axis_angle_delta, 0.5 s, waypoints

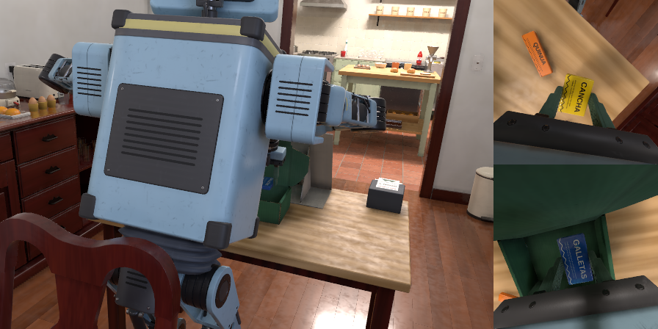R 426 -70 115, 17 1 -99, 3 -100 0, 46. L 289 302 73, -16 -8 -98, -45 89 0, 48. Base. Camera -888 -442 619, 90 31 -32, 34 -94 5

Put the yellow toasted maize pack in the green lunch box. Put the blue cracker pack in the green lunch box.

right position: 0.1 0.3 -5.3; rotation: -0.41 -0.48 -0.78 0.1; gripper: 4.0
left position: 0.0 0.0 0.0; gripper: 4.2
